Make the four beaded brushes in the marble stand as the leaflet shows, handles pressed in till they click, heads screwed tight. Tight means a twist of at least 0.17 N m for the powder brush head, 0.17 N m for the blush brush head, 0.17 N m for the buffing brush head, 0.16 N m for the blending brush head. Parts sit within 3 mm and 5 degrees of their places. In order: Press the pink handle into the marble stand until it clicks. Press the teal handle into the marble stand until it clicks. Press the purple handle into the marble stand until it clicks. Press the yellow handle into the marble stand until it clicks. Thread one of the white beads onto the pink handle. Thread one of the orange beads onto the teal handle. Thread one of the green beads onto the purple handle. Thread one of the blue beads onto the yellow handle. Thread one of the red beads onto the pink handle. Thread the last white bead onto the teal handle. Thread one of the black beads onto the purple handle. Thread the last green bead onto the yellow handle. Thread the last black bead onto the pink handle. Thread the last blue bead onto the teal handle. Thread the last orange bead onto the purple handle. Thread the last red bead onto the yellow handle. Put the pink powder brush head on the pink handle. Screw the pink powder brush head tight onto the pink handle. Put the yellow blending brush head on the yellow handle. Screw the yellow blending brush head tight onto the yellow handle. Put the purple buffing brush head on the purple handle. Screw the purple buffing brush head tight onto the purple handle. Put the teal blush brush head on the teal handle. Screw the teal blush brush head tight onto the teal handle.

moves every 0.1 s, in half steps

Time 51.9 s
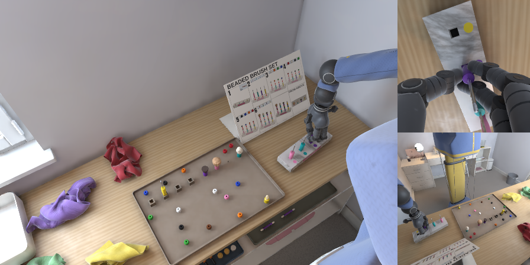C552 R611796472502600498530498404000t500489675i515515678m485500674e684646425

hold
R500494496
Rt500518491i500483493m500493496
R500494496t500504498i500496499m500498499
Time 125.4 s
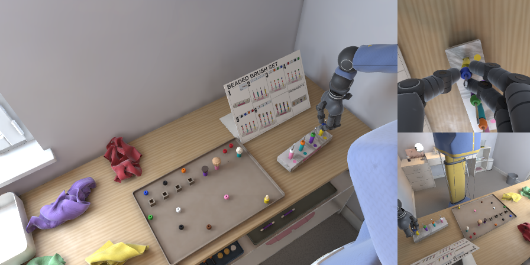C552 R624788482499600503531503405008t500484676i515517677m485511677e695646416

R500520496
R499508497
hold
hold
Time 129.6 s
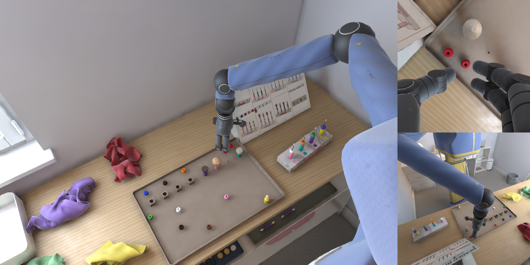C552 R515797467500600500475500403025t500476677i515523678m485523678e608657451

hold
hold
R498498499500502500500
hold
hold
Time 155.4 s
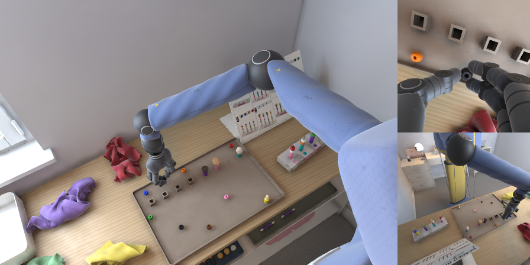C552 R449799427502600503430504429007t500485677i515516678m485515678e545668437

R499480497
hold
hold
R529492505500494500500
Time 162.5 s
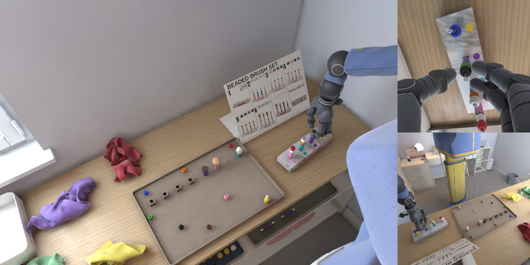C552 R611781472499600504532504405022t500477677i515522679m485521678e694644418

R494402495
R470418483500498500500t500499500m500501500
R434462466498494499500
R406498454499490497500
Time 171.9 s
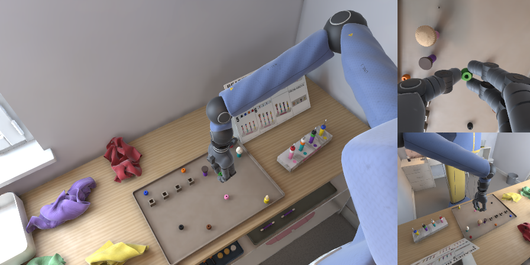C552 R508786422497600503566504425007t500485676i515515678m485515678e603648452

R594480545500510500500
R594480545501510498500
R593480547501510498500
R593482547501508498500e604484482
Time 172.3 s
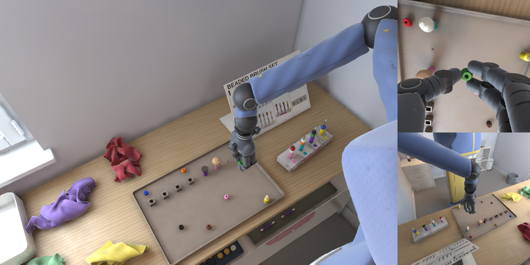C552 R532782434497600503559504419007t500486676i515515678m485515678e627645449

R593482547500508500500
R591480546500510500500
R594482545501510498500
R594480545501510498500
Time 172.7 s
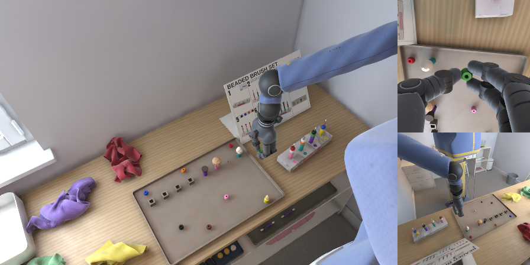C552 R549779443497600503554504416007t500486676i515515678m485515678e650642443

R594480545501510498500e591490464
R593480547501508498500e585492461
R591480546500508500500e583496458
R592480545500510500500
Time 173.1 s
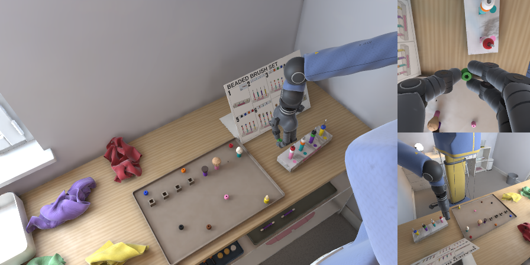C552 R573774455498600503548504412007t500486676i515515678m485515678e670640434

R593480547501510498500
R593482547501510498500
R593480547501510498500
R594480545501508498500
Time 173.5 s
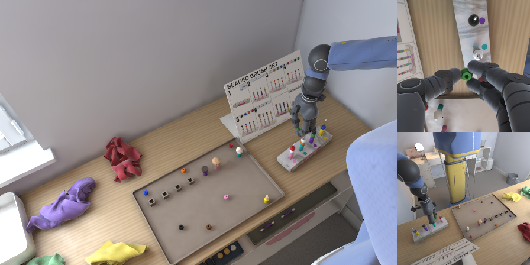C552 R593771466498600503541503409007t500486676i515515678m485515678e686641424

R593480547503508499500
R594480545503510499500
R592480545501510498500
R584484543501508498500
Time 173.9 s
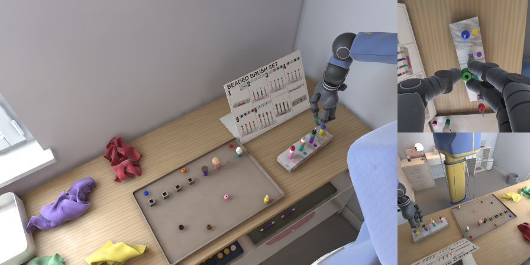C552 R614767477498600503535504406007t500486676i515515678m485515678e697642414

R563498531501506498500
R538510518501504498500
R516508508
hold
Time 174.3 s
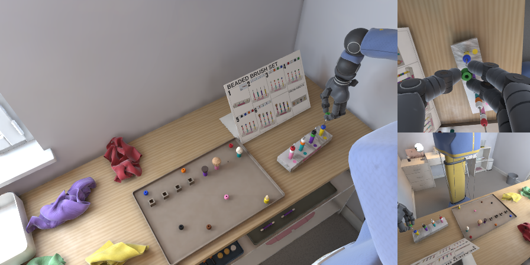C552 R624768482499600503532503405007t500486676i515515678m485515678e700643412

hold
hold
hold
hold
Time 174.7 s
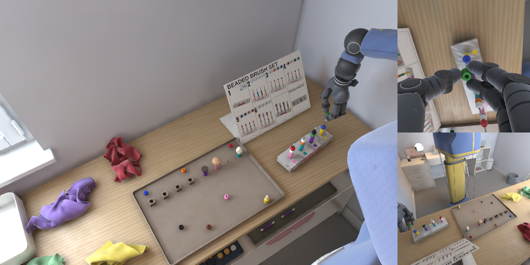C552 R624768482499600503532503405007t500486676i515515678m485515678e700643412

R500516496
R500532496
R499528497t500504499i500495498
R499518497
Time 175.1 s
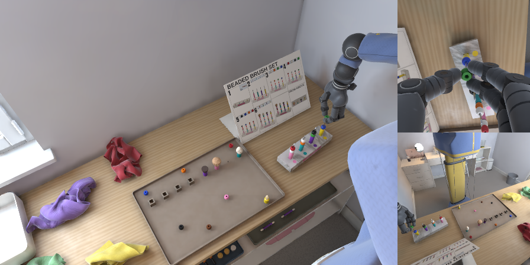C552 R624774482499600503532503405007t500485676i515515678m485515678e699643413

R500516496
R500518496
R502530496
R500540496e483500516
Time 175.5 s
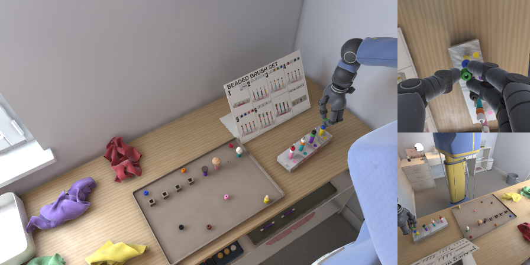C552 R624779482499600503532503405007t500485677i515515678m485515678e697644414

R499536497e485498517
R499524497
R500510496
hold
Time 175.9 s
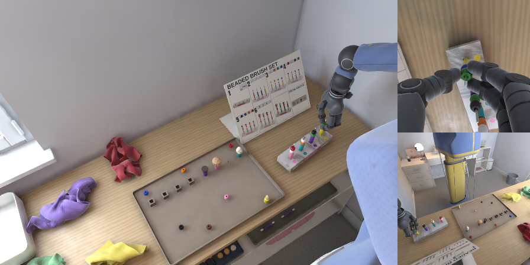C552 R624785482499600503532503405007t500485677i515514677m485515678e695644416

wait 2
Rt500503499i500498500m500498500
Rt500501500i500499500m500499500
Rt500499500i500501500m500501500
Rt500498500i500502500m500502500
Rt500497500i500504500m500504500
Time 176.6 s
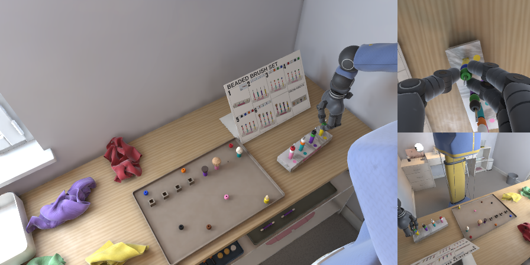C552 R624786482499600503532504405010t500483677i515515678m485515678e695644416

R499498497t500496500i500505500m500505500
Rt500494499i500506500m500505500
Ri500503500
Ri500502500
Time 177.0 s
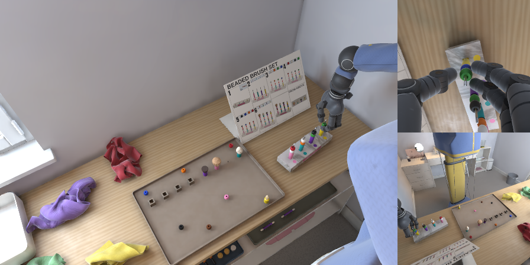C552 R624786482499600503532503405021t500477676i515521678m485521678e695644416

hold
R499492497
R499466497t500501500
R500436496t500499500i500502500m500502500
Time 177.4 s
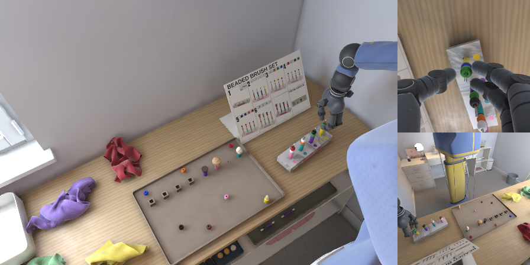C552 R624783482499600503532504405023t500476676i515521678m485521678e696644416

R498412495
R487406489m500501500
R457436470
R425480448498500499500
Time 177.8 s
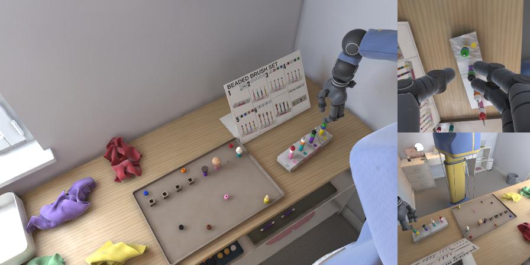C552 R618766477499600504532504405025t500475676i515523678m485523678e700643412

R410504438
R410510438e458492540
R409510436497500501500e455492543
R412508435e448494544
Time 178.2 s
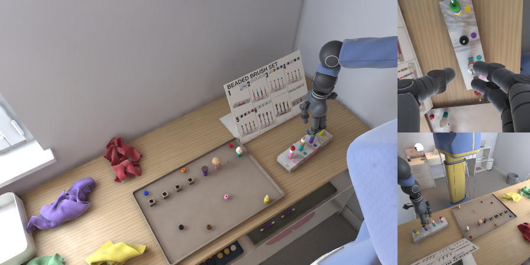C552 R598769464499600503532503405025t500475676i515523678m485523678e691641420

R413510436e446496543
R411510437
R409510436
R413510437
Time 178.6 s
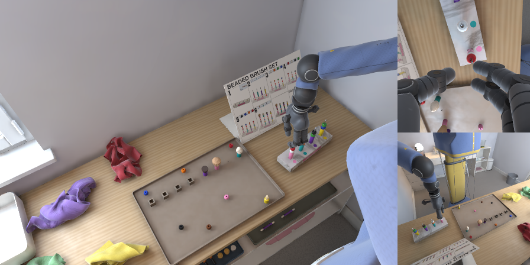C552 R579772451499600503532503405025t500475676i515523678m485523678e677640430

R410510438497500501500e424502546
R411512437e416498546
R413510437
R413508437
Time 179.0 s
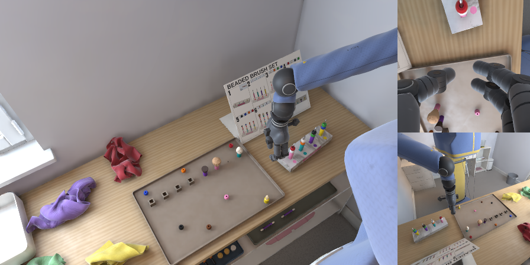C552 R559775438499600502532503405025t500475676i515523678m485523678e658640440

R413510437
R411510437e402512532
R413510437498500499500e396506532
R413510437e398514526
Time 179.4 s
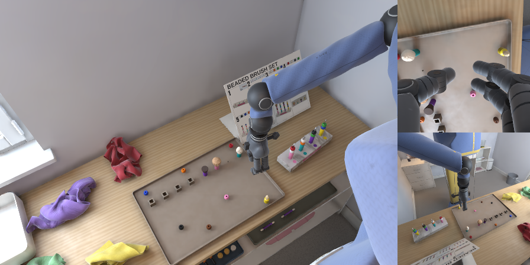C552 R540778425500600502531502405025t500475676i515523678m485523678e635642448

R413512437e399520520
R413510436e396514516
R411510437e395520511
R411510437e393522506
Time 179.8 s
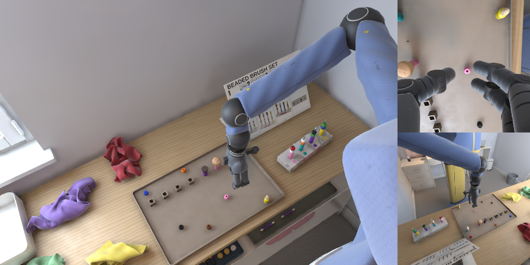C552 R520781412500600502532502405025t500475676i515523678m485523678e610646451

R411510437e394518502
R414512438497500501500e398520495
R413512437
R412510439
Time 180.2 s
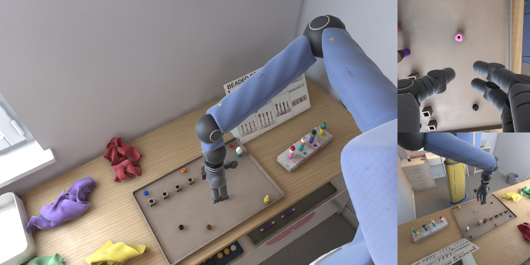C552 R501784399500600501531501405025t500475676i515523678m485523678e585650450

R412508439
R413512437e400518478
R413512437
R413512437500500500500
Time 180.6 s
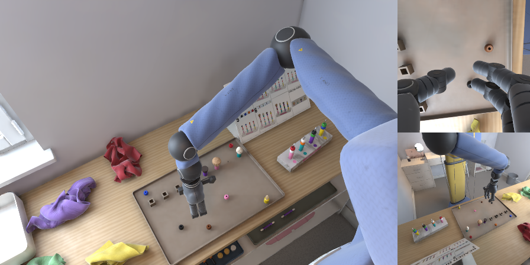C552 R481787386500600500531500405025t500475676i515523678m485523678e561655445

R417518442
R427526449
R452536466e449532473
R479540483e478530485
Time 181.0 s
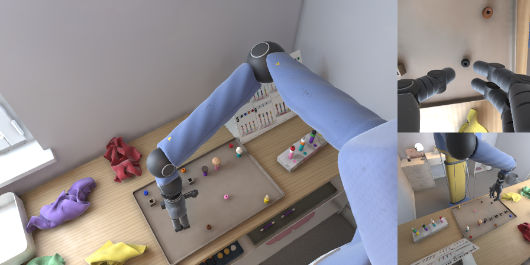C552 R468794377501600500531500405025t500475676i515523678m485523678e544661438

R496526494e499518497
hold
hold
hold
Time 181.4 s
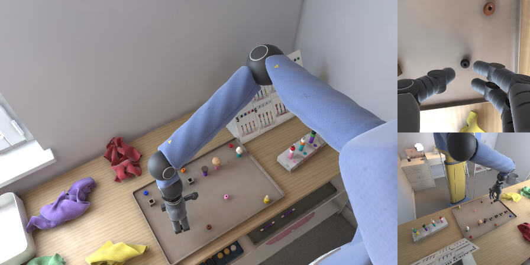C552 R468796377500600500531500405025t500475676i515523678m485523678e543663437

R499516497502500501500
R499536497504500502500t500503499i500498499m500497499
R501542498505500503500t500499500i500501500m500499500
R501538498t500502500i500499500m500498500
